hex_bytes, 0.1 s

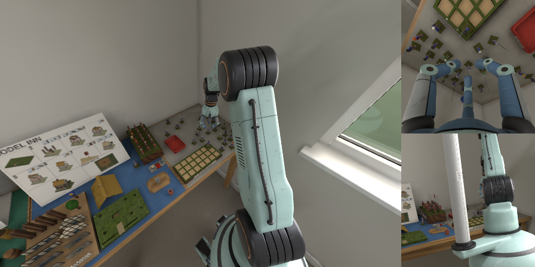R 50 542 599, -1 100 2, -81 -2 58, 33, tips 0 -24 147, 21 12 146, -21 12 146. Base. Head -41 46. Camera 698, 0 72 70, 100 0 0

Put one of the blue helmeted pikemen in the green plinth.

6F387883081E8126FEC59800800800800800800800800800800800800800800
